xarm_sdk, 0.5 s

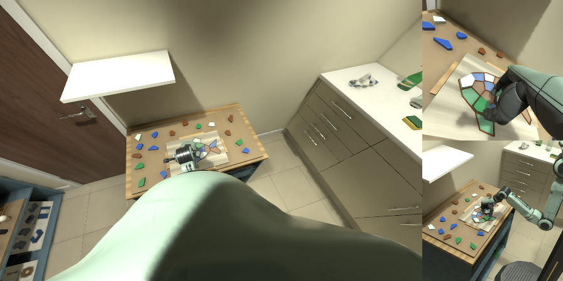R 484 64 80, -7 1 -100, 99 -9 -7, 25, tips 19 25 149, 19 86 151, 8 53 79, -14 50 71. Base. Camera 97 -11 862, 52 -9 -85, -17 -99 0
arm.set_servo_cartesian([483.6, 63.9, 79.7, -176.0, 0.0, 84.8])
arm.set_gripper_position(186)
arm.move_thumb(19.1, 25.3, 148.5)
arm.move_index(19.4, 86.0, 150.5)
arm.move_middle(8.4, 53.3, 79.3)
arm.move_ring(-13.5, 49.8, 70.9)
base.move(0.0, 0.0, 0.0)

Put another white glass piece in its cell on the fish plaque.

arm.set_servo_cartesian([572.5, 0.4, 91.1, -177.3, 4.3, 110.6])
arm.set_gripper_position(181)
arm.move_thumb(20.1, 25.9, 148.6)
arm.move_index(19.2, 86.2, 149.5)
arm.move_middle(7.4, 52.6, 88.1)
arm.move_ring(-13.5, 48.2, 78.8)
